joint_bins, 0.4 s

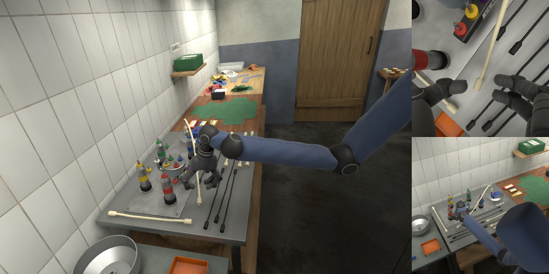R joints 24 11 3 87 27 -98 136, 872 -463 71, 24 -11 -96, -96 -20 -21, 43, tips 0 -33 158, 15 32 160, -15 32 160. Torso joints 937. Base. Camera 882 290 701, -7 -88 -47, -98 14 -12

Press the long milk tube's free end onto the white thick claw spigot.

141 118 143 105 128 113 123 72 128 128 128 128 128 128 128 128 128 128 128 128 128
